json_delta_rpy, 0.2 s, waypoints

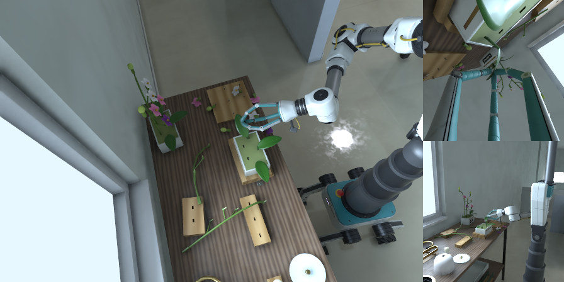R 554 -271 159, 90 -20 -39, 44 34 83, 4, tips 0 -12 199, 7 4 199, -3 4 200. Base. Camera 686 281 1079, 1 -48 -88, -98 18 -10

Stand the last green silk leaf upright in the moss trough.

{"arm": {"position": {"x": -3.7, "y": -3.1, "z": -4.6}, "rotation": {"roll": 3.3, "pitch": -2.9, "yaw": -0.1}, "grip": 0.00, "thumb": {"thumb_x": 0.0, "thumb_y": 2.5, "thumb_z": -0.8}, "index": {"index_x": -2.2, "index_y": -1.8, "index_z": -0.9}, "middle": {"middle_x": 3.2, "middle_y": -3.9, "middle_z": -1.6}}, "base": {"forward": 0.0, "left": 0.1, "turn_left": 0.0}}
